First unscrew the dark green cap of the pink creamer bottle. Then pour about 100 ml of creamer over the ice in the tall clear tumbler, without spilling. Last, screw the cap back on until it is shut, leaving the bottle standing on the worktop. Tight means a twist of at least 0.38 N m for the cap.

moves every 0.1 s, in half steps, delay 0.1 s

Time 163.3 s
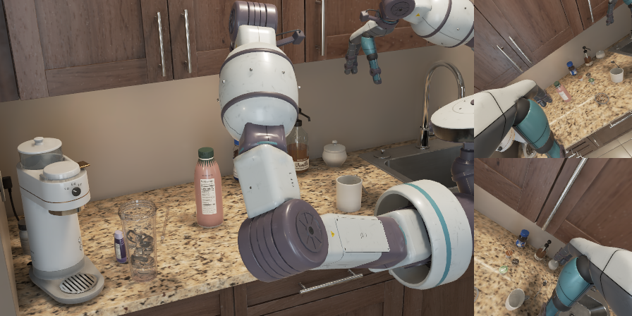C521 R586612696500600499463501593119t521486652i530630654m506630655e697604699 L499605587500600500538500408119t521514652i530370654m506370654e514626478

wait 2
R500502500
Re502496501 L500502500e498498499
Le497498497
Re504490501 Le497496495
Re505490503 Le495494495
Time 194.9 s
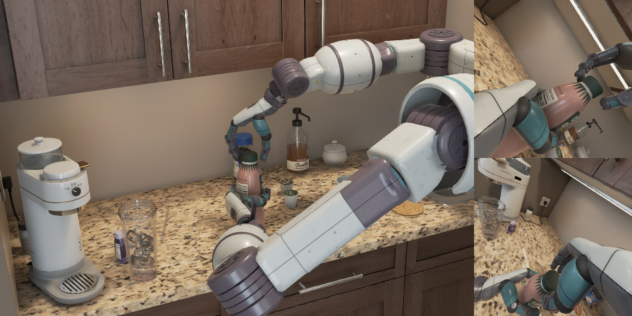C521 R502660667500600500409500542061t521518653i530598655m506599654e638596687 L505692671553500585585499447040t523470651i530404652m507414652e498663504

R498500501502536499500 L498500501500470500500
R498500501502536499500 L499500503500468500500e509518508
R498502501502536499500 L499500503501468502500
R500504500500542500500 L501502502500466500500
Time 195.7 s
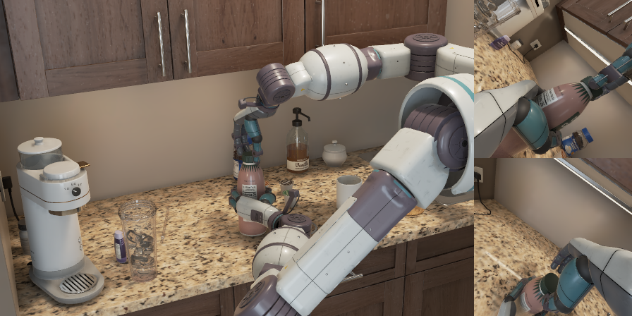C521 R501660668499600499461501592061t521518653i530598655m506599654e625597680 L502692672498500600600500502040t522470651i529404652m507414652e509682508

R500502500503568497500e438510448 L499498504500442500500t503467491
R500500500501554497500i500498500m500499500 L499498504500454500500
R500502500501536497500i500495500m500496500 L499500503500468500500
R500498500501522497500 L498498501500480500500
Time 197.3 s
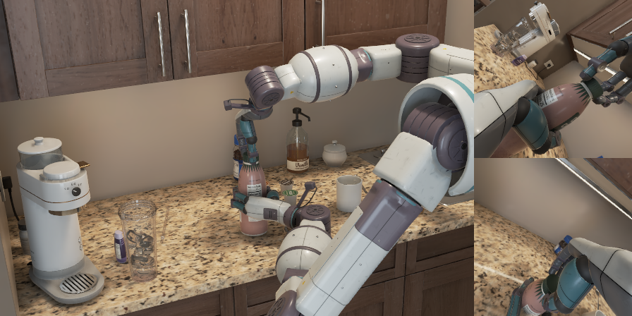C521 R501659667501600501469500595042t521517653i529579655m506581655e618597674 L500692672477499597597500523040t521469651i530405652m507413652e522698519

R503500497498392501500i501500500m500494500 L504500499498558501500
R504498499498394501500m500494500 L504500499498556501500
R504500499496402501500m500494500e562512537 L501502497498552501500
R501500497496410501500t501517498i499488497m500497498e545486524 L501500497498548501500
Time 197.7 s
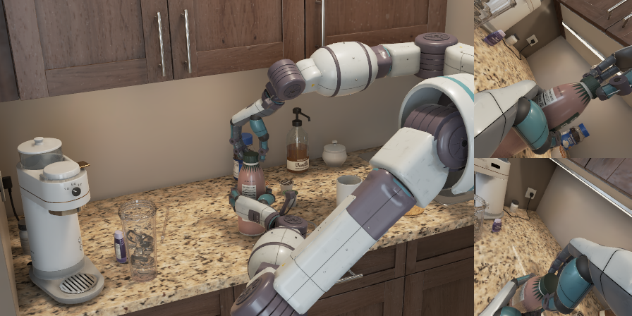C521 R502659667501600502413500549040t521517653i530580655m506574655e634598685 L503692672515499599599500485040t521470651i530405652m507413653e508680507

R501498497496426501500t502534493i499477492m501493495e527476512 L499500498496540501500e477456480
R501500496496446501500t504545487i499468487m501489493 L497502497496530499500e486472488
R501496497496468501500t505543487i499467486 L495502497496518499500
R502492499t506543487i499464486m501487495
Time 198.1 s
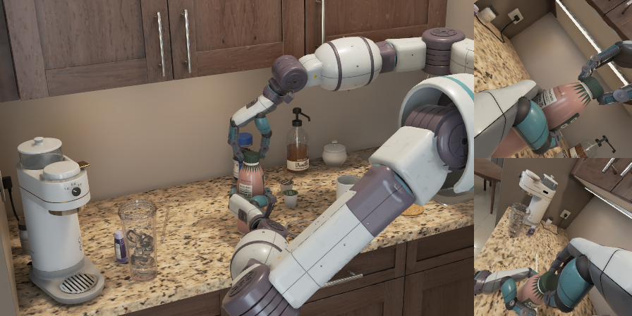C521 R501659666500600501400500504031t520525653i531581656m506571653e639596688 L504692671538499592592501462040t520470651i530405652m507413653e504673502

R502488499t507542486i497464485
Rt508542486
Rt509543486 Lt506467492m500505498
hold
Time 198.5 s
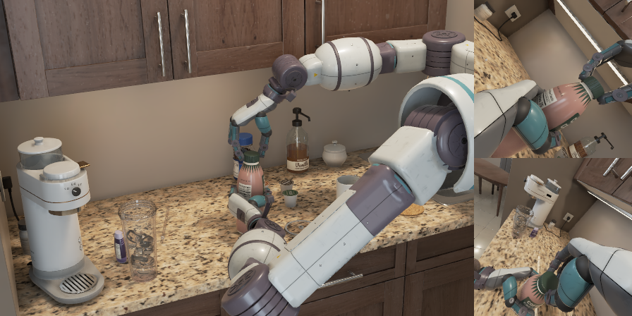C521 R501659667499600500400499501029t519525653i533580656m507570653e640597689 L504692671540499592592501460040t520470651i530405652m507413653e504672502

R503492497
R503494497
R502500493 Lt507466491
R501506489t507532492i496472490m500492497 L498504501
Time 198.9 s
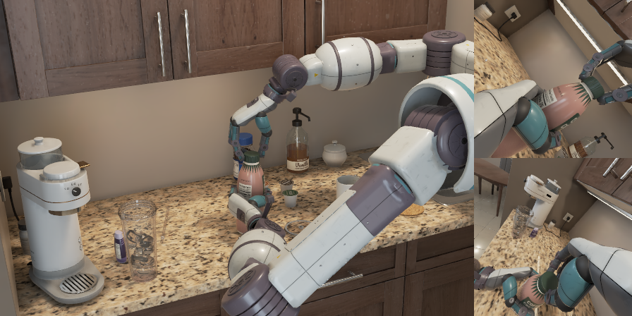C521 R502659667499600500400499502029t519525653i534580656m507570653e640597689 L504692671540500592592501460041t520470651i530405652m507413652e504672502

Rt502512499i498490498m500497499
Rt500499500i500501500m500501500
hold
R501506497m500501500
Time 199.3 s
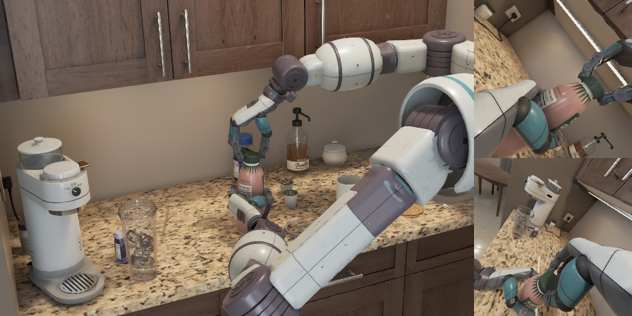C521 R502659666499600501400499502033t518523653i533582656m506572654e640597689 L504692671540499592592501460041t520470651i530405652m507413653e505673502

Rt501499500i500500499
Rt501497500i500502500m501502500
Rt502496500i499506499m501509500
Rt502496500i499509498m500516500
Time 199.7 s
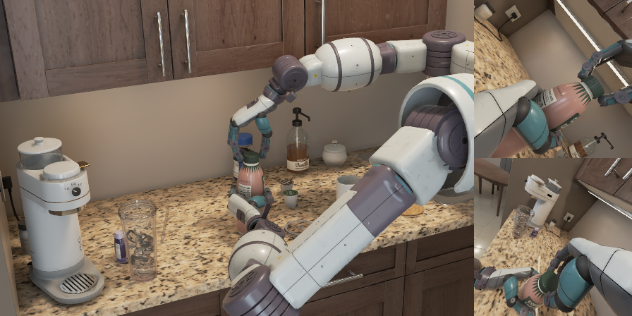C521 R502659666499600500400499502038t519522653i534585656m507574654e640597689 L504692671540499592592501460041t521470651i530405652m507413653e505673502

Rt502496500i498511498m500520500
Rt501494500i497509499m499523499
Rt501492500i498508500m499515500
Rt500491500i499508501m499508501
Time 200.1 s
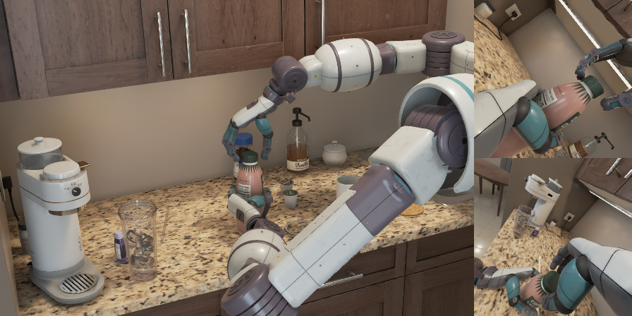C521 R502660665500600500400500502062t521516653i531597654m506600653e640598689 L504692671540500592592500460041t522470651i530405652m507413652e504672502

Rt500495500
Rt500499500i500503500m500500501
hold
Rt500502500
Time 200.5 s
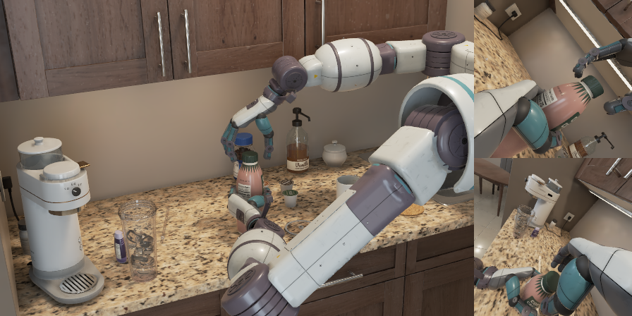C521 R502660665500600500400500502073t521510653i530603655m506604655e640598689 L504692671540500591591500460041t522470651i530405652m507413652e504672502

Rt500503500
Rt500502500
hold
hold
R497500497500512500500t500504500i499496500m500496500
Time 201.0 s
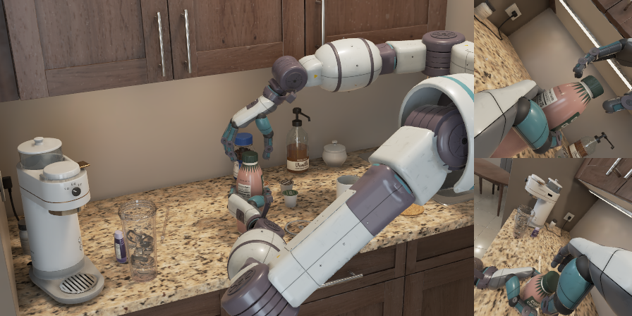C521 R502660665500600500400500502071t521512653i530604655m506603655e640598689 L504692671540500592592500460041t522470651i530405652m507413652e504672502

R494500495500526500500t500505500i499497500m500498500
R494500495500550500500t501518498i499488499m500494499e486506494
R497500499500570500500t500501500i500498500m500498500e479538492
R498502501500588500500t500497500e463558482
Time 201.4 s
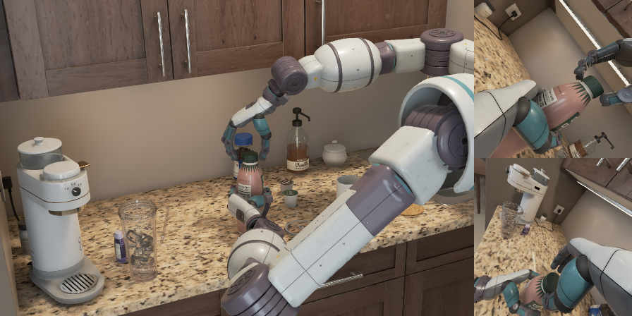C521 R501660665500600499403500526054t522523652i529596654m506599654e638596688 L504692671540500592592500460040t522470651i530405652m507413652e504672502

R497498503503600501500e444530467
R497500503503606501500
R498500501504608499500
R500500500503604497500
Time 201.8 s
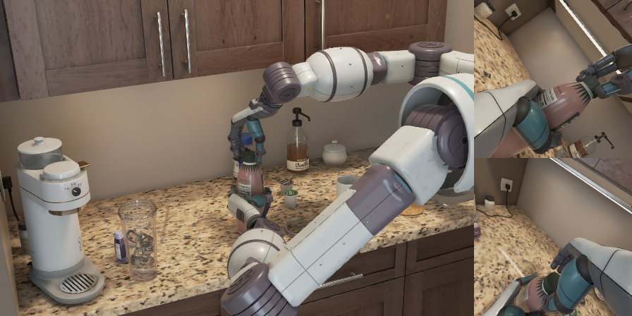C521 R501660666499600498442501582062t521517653i530599655m506599655e629603683 L504692671540500591591500460040t522470651i530405652m507413652e504672502

R502500499503596497500t500501500i500499500m500499500e416484432
R503500501503572497500t500505500i500495500m500495500
R501498502503548497500m500495500
R503500501501524497500t500505500i500495500m500495500
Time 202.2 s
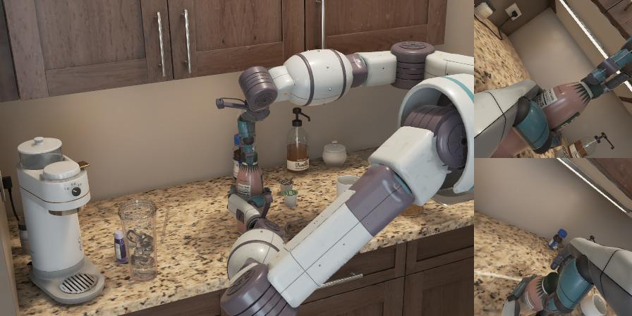C521 R501660666499600499498501600056t521519653i530596655m506596655e614601671 L504692671540500592592500460040t522470651i530405652m507413652e504672502

R502500499502510499500t500504500i500495500m500495500
R502500499i500495500m500495500
Rt500503500i500495500m500495500
Rt500503500i500495500m500495500
